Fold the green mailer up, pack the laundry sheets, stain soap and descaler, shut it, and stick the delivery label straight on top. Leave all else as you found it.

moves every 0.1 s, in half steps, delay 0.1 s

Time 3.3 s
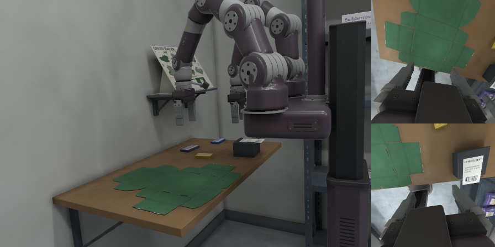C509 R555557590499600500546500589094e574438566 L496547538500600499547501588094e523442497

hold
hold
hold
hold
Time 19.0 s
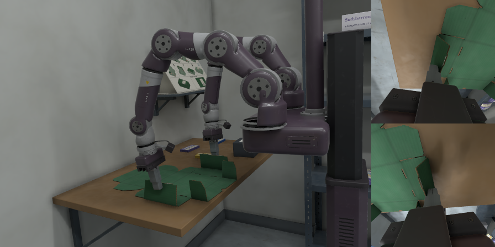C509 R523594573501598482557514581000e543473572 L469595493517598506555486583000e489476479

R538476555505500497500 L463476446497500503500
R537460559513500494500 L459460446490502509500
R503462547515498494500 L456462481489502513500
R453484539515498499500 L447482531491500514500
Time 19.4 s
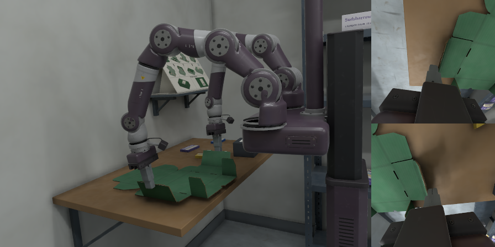C509 R528589583503599486557510582000e548469575 L462590484513599503555490583000e488474474

R416504537515500501500 L437502568496500513500
R401512536514500503500 L433510581499500515500
R414522530513500504500 L444520572500500513500
R432538519511500506500 L461538559501500511500
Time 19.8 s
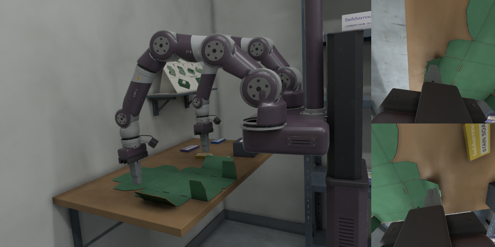C509 R511589590502600495556503583000e542472574 L449590497504600500556498583000e487477480

R458558507 L478558539
R477572501 L492572523
R489568496 L500568513
R496546494 L504546508
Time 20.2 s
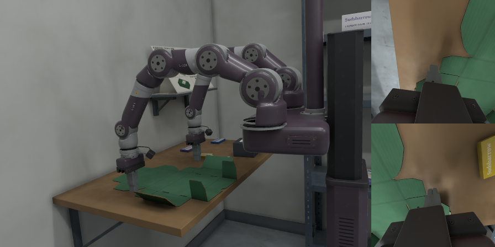C509 R503600592501600498556501583000e535484575 L444601504502600499556500583000e484490487

R499526496 L505526504501500503500
R501514498 L504516501
R503510499 L503510499
L501504498
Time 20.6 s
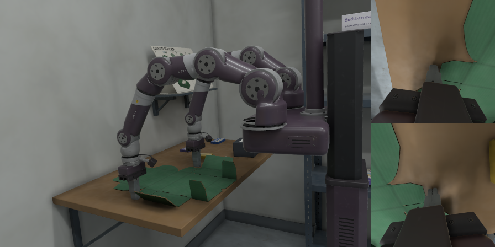C509 R502607591500600499556501583000e533490575 L445609506501600500556500583000e483495488

hold
hold
R496504492 L503500503
R492502487 L508500507
R492502487500498500500 L508500507
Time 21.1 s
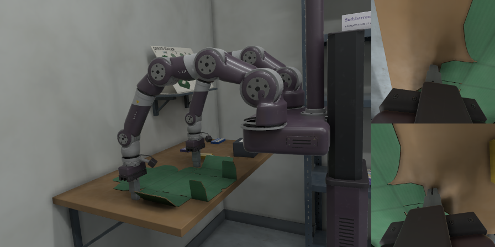C509 R502607591500600499557501582002e532490575 L445609506501600500556500583000e483496488

R493502489 L507500504
R495502490 L506500506
R497500491 L506500506
L506500506
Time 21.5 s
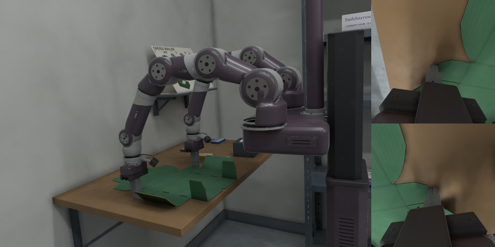C509 R500607589500600500556500583000e531490573 L446609507500600500556500583000e483496489

R497498495 L504498506
R498486493 L506486506
R496474492500500500500 L506472506500500500500
R495464490506500496500 L509464510494500504500
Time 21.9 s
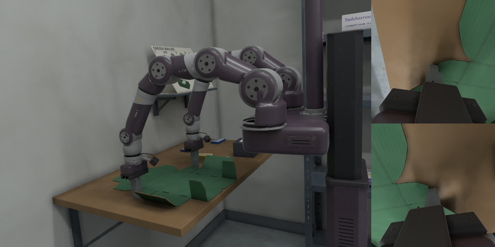C509 R500606589500600500556500583000e531490573 L446607508500600499556501583000e484495490

R492462487514500490500 L513462513486500510500
R489464484517500487500 L514464515483500513500
R490470486514500490500 L512472515486500510500
R503492505502500501500 L499496497500500500500
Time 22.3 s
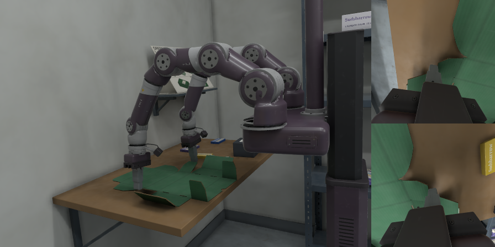C509 R499599587507599509556489582000e530485567 L447600509493599490555512582000e488488493

R515514524488500511500 L486516478514500490500
R518518523486500510500 L484516478516500491500
L493504489
hold
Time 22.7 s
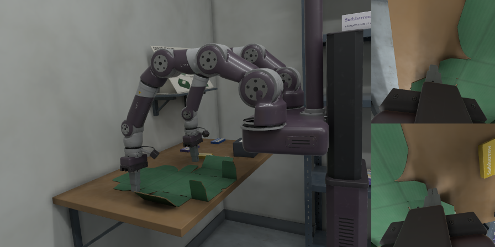C509 R501601590504600505556493583000e532485571 L445602507496600494555507583000e486489491

L503496497500500500500
hold
hold
hold
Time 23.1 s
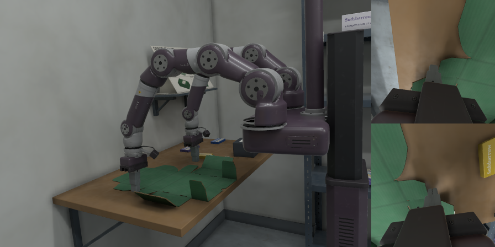C509 R501600590504600505556494583000e532485571 L445602506496600494556507583000e486489490

hold
R503496499
R505496497 L504498499
hold
L503498499
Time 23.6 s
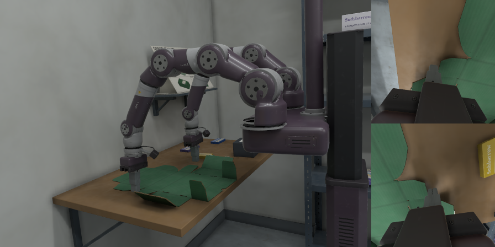C509 R501600590504600505556494583000e532484571 L445602506496600494556507583000e486489490

hold
hold
R496526499494500504500 L502524501506500496500
R493548496489500509500 L503546503513500492500
R492540493 L506540506
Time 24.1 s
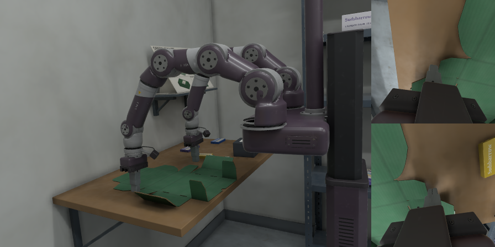C509 R501602590503600504556495583000e532486572 L445603506497600495556505583000e485491490

R491510490 L509510510
R494480485 L513482511
R494462485 L513464513
R489458482 L515458518
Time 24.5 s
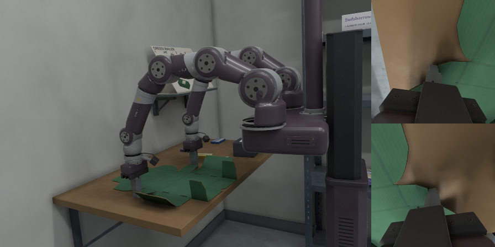C509 R499607588501600500556500583000e531489572 L446608508500600500556500583000e484493490

R485462476 L518462523
R482466471 L523468527501500498500
R477474467497500503500 L525474532503500497500
R469482454489500509500 L533480545513500492500
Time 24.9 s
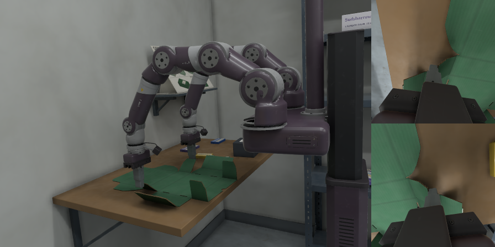C509 R497597584500600500556499583000e532483569 L449598512500600500556501583000e487487491

R460490442478500514500 L542488558522500486500
R459500440478500514500 L541500560520500485500
R462514443485500512500 L542514556515500488500
R470530452491500508500 L537530548511500493500
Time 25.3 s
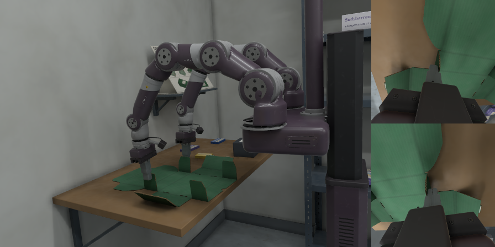C509 R489595574493599490555512582000e531482565 L456596523507599510556488582000e490485494

R474538458 L532538538
R484538472 L521538526
R491534482 L514534515
R496524492 L506524506
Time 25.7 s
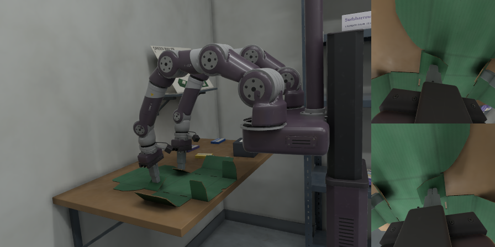C509 R484602565491599486555517582000e527489562 L462603531510598514555483582000e491491499

R501508496 L502508501
R509466510502500501500 L494466487499500502500
R520428522503498497530 L489428475497502503530
R533412520508490494500 L501414471491510508500
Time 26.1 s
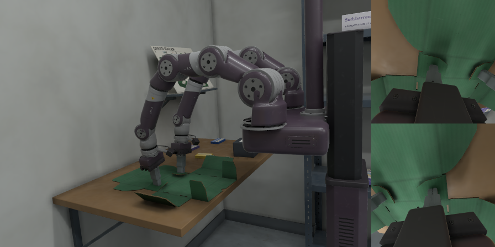C509 R484603565490599486555517582000e527489562 L462604531510598514555483582000e491491499

R548418508513480492540 L524422472488522511540
R560432491518466491540 L550438483485536512540
R565446477515454492540 L568454493487548515540
R563462469508450496523 L568476504494554511523
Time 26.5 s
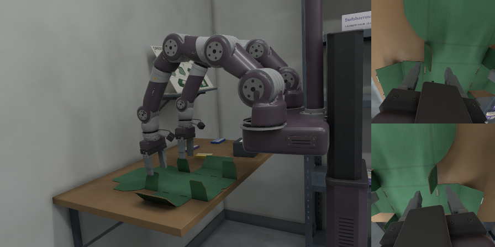C509 R493587567495600494544508590071e534473559 L466589526505600507567492574070e497476497

R560476467500450500500 L559494512503556505500
R556488464495452503500 L550506515506558500500
R554492465491452503500 L545510517511558499500
R556492466488454504500 L546512515511558497500
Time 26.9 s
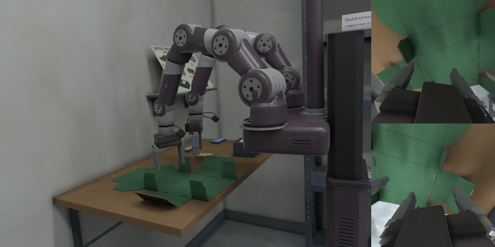C509 R505582560497600495510506599094e540465555 L478587528501600506591496541093e505471500

R556492464488454504500 L545510517513558498500
R556494464489452507500 L546510515513558498500
R554496465491452508500 L544512515513556500500
R551500468495452509500 L539516515511552499500
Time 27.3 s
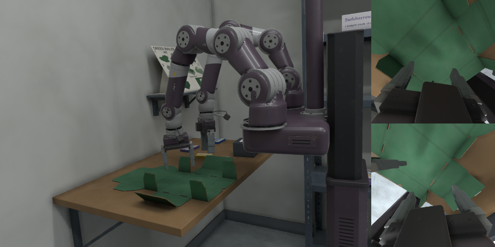C509 R515581554496599487480512597094e547461554 L486589532506599512600493505093e507472500

R550506470497448509500 L537522517510548501500
R544512475499446515500 L530524517510542501500
R542518476502446518500 L527526515509540503500
R540520475506444519500 L525528515511538504500
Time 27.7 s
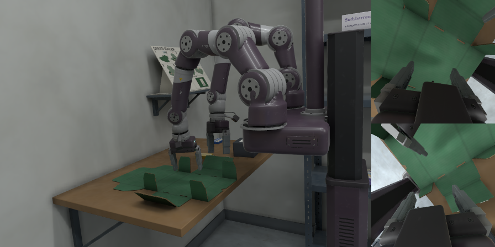C509 R526582548494598482442511581094e554462552 L495594536511598517594495465093e510476502

R537520477506448519500e546520482 L523528512511536504500e503526511
R524512485504466512500e528514491 L516518508506522502500
Re509506497 L506506502502508501500e499506508
Re498500499 Le501502498
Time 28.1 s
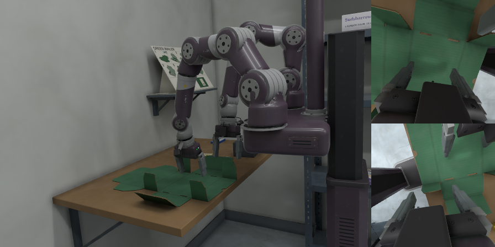C509 R533586544488598483418500557094e563465548 L499600538514597520583500444093e510481504

hold
hold
hold
hold
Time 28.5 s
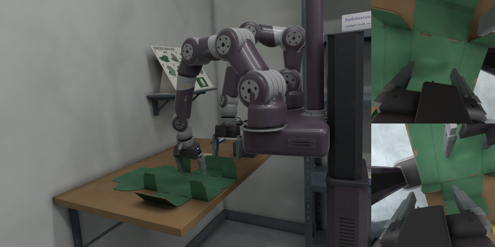C509 R533586544488598483417500556094e563465548 L499600539514597520583500444093e510481504

R504500495
R506504489 L503502499
R506524489 L505516497
R504544495 L508530494
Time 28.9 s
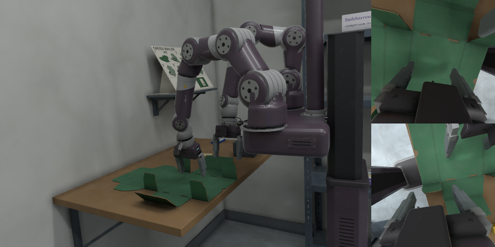C509 R533586543488598483417500556094e564466548 L499600539514597520583500444093e510481504

R502554501500498500500 L506532496
R499550502 L503524497
R497536503500500500500e478532509 L501516498
R492518506e478516508 L501512498e497506503
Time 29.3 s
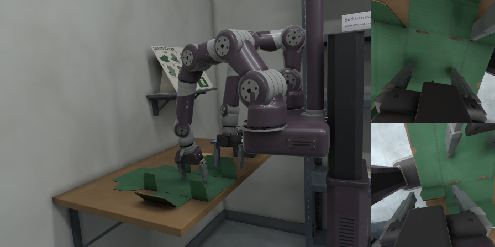C509 R533596542489598483417500555094e561475548 L500605538514597520583500444093e510486505

R489502509502500501500 L501510498e499508502
R486490510503500499500 L503510499e503512499
R481478513505500497500 L503512499
R478472514508500496500 L503514499
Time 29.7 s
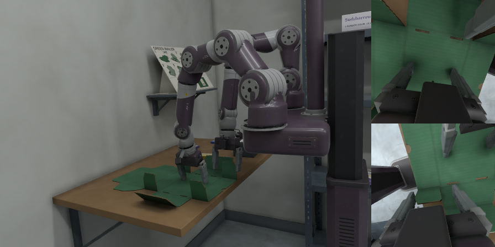C509 R531598544489598483417500555094e557476549 L500607538514597520583499444093e509488505

R470468520508500494500
R463468523510500495500
R457474528510500495500
R452478530511502497500
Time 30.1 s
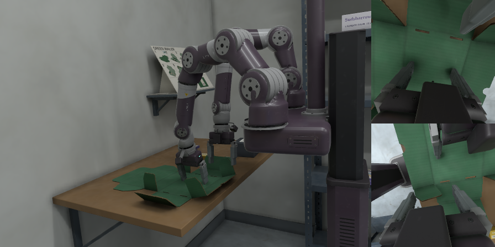C509 R528593547494599487417502555094e548469551 L500607538514597520583499444093e509488506

R449486533511502497500
R449494533511500499500
R454504531511500499500 L503506499
R458508526511500499500 L503496499
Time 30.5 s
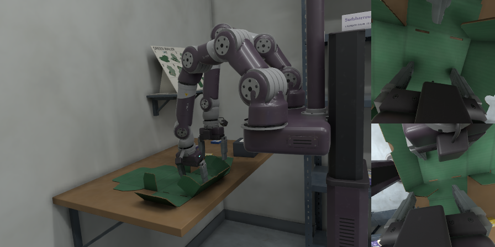C509 R519588553499600493417503555094e537465553 L500607538514597520583499444093e509488506

R466512520510500501500 L503464499
R476512515508502503500 L505426497
R491510508506502502500 L511402493
L522402486499500497500
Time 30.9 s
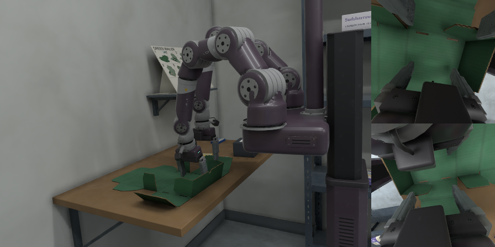C509 R511589557501600498417502555094e533467554 L500600538514597520583500444093e511481504

R500506500 L544434470494500492500
L560476459489500488477
L563528458491500489500
L552566465496500494460
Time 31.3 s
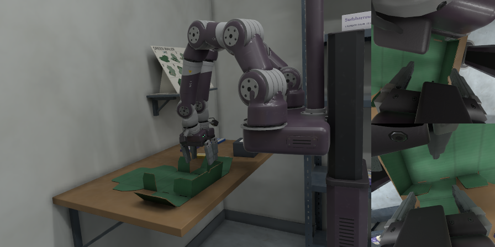C509 R511590558502600499417502556094e532467554 L506587534516597518583497444093e517469499

L534586474499500497480
L518578485500500500484
L509552492500500500500
L505520497500500500464
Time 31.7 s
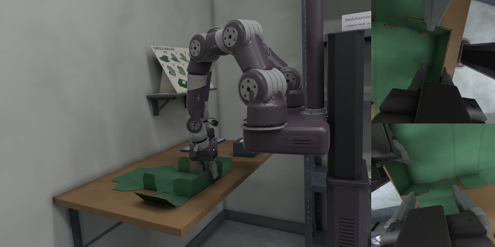C509 R511590558501600499417502556094e532467554 L515601528520597515583491445038e517481501

L503506499
L503504499
L503508497
R497494501 L503510497
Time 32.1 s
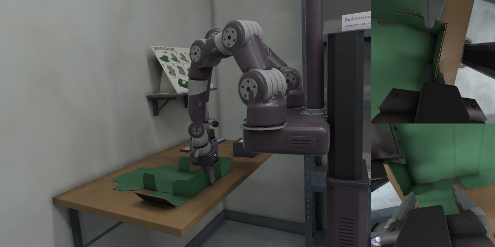C509 R511591558501600499417501556094e532468554 L516605528519597516583493444008e517483501

R486478510
R468464521
R444474536
R427494549
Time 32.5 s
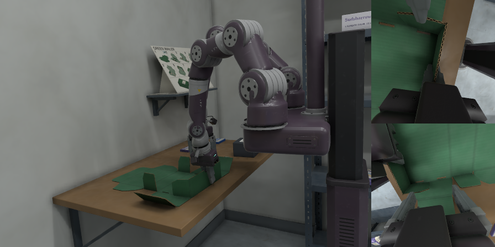C509 R508586560500600500417500556094e533466554 L516605528519597516583494444007e517484501

R418504555
R423504552
R451502532
hold
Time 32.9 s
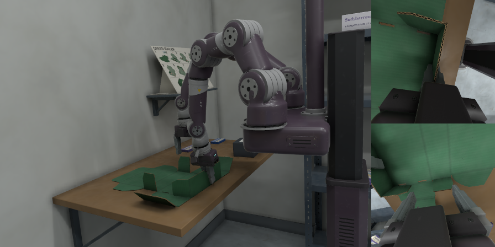C509 R492586570501600499417501556094e529473560 L516605528519597516583494444007e517483501

R498500499
hold
R500500500
R497498503501498503500
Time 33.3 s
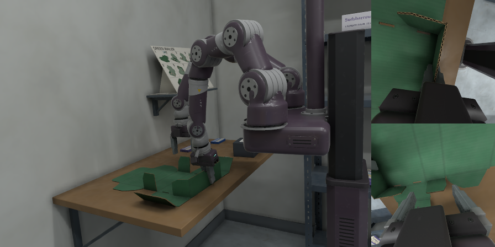C509 R489586571500600500417501556094e529474560 L516605528519597516583493444007e517484501

R494504504
R495534503
R500564500
R506564496
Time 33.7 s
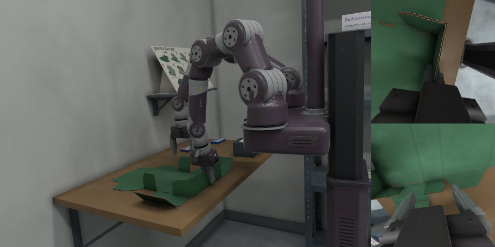C509 R489587572499600500417499555094e527476561 L516605528519597516583494444007e517484501

R509546492
R512518489
R519496487
R519478487
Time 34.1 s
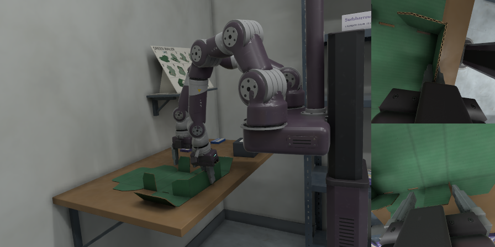C509 R490599571500600500417500555094e525483561 L516605528519597516583493444007e517484501

R522472484500500500494
R530468480
R537468477499500497492
R546476471
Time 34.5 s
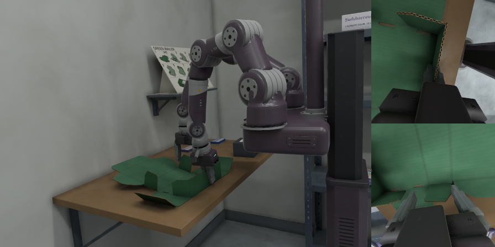C509 R493593569497600501417497555090e528476559 L516605528519597516583493444007e517483501

R546484469497500495495
R548492470
R548498470
R546506471
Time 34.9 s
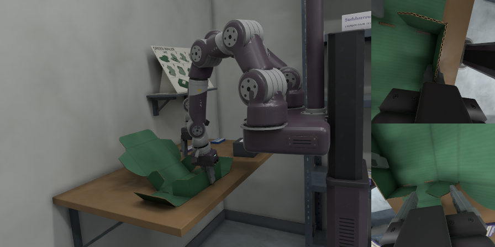C509 R501588564497600501417496555084e531469556 L516605528519597516582493444007e517484501

R543514472
R537520477
R532526481498500493496 L503510497
hold
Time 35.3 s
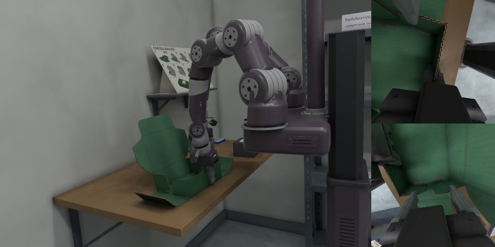C509 R508589559497600501417497555082e533467554 L516605528519597516583494444007e517484501

R507516498497500495490
R501512503
R496510505498500499491
hold
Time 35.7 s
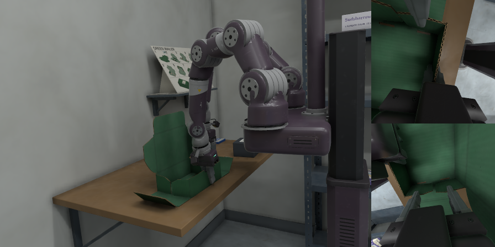C509 R511591557499600501417499555069e532468553 L516605528519597516583494444007e517484501

hold
hold
L502506501497498495533
L499494502497496495500
